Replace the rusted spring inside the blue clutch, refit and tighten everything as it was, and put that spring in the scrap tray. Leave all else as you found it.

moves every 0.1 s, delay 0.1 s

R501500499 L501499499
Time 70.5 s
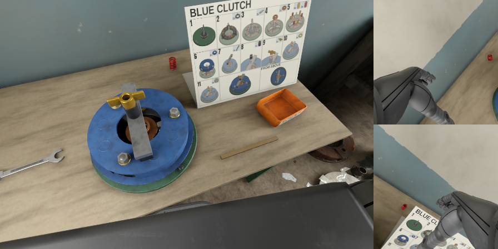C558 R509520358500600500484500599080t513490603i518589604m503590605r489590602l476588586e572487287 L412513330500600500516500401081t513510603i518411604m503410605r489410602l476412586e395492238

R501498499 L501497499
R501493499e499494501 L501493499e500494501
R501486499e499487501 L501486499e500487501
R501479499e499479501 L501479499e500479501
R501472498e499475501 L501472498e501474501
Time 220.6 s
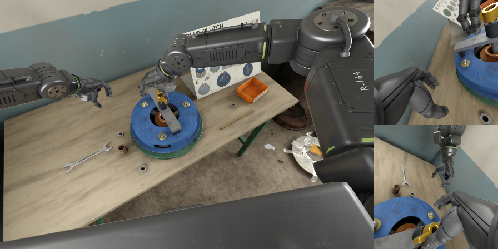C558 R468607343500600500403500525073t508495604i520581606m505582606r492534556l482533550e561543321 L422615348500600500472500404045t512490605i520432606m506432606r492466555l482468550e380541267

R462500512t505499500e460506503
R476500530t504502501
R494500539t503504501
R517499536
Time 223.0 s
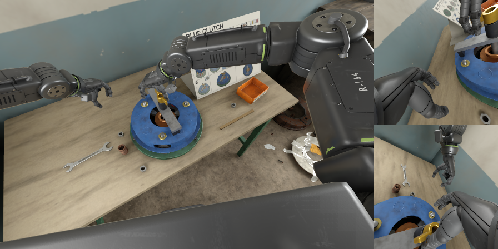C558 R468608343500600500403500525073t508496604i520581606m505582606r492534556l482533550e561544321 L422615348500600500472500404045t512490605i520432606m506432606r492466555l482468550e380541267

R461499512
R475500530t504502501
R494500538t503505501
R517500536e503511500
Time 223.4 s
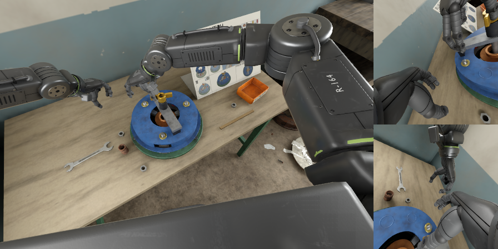C558 R459608350501600499403501525076t515493604i520581606m505582606r492534556l482533550e551548322 L422616349500600500473500404045t512490605i520432606m506432606r492466555l482468550e381541267

R533500526t498506501e521504499
R542500506
R541500486t494501500
R528500468t495498499
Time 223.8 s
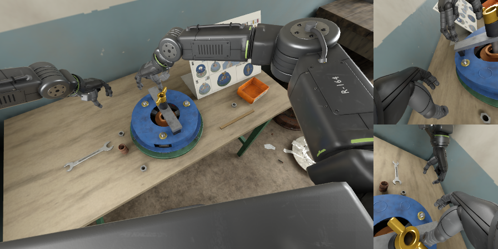C559 R470608355500600500403500525066t514503605i520581606m505582606r492534556l482533550e560548321 L422615348500600500472500404045t512490605i520432606m506432606r492466555l482468550e381541267

R510500458t497495499
R487500460t500494499
R471499470t502494499
R468500484t503496500
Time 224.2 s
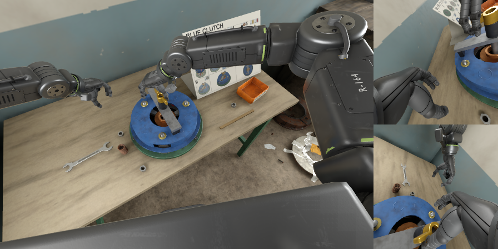C558 R468608343500600500403500525073t508496604i520581606m505582606r492534556l482533550e561545321 L422615348500600500472500404045t512490605i520432606m506432606r492466555l482468550e380541267

R474500496t504499500e473500503
R482499504t504502501
R488499507t504504501
R492499505t502506501
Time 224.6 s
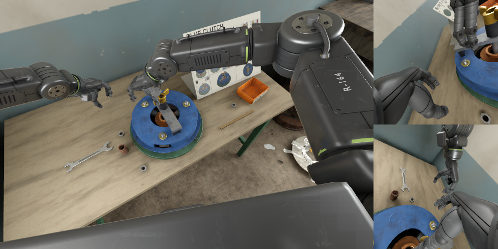C558 R461609343500600500403500525078t513491603i520581606m505582606r492534556l482533550e554546322 L422616349500600500472500404045t512490605i520432606m506432606r492466555l482468550e381541267

Rt501508502
hold
Rt499509502
hold
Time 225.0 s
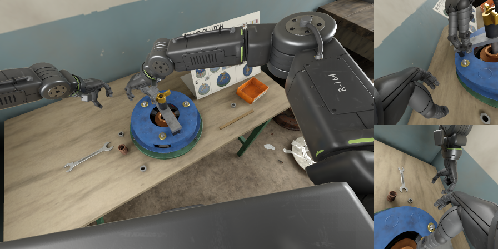C558 R460609344500600500403500525075t515494604i520581606m505582606r492534556l482533550e553546322 L422616349500600500472500404045t512490605i520432606m506432606r492466555l482468550e381541267

Rt498508501
R503499498t498503501i500497500m500497500 Lt500499500i500501500
R509498494t498500500i500492500m500491500 Lm500501500
R513497490i500490500m500488500 L503500496
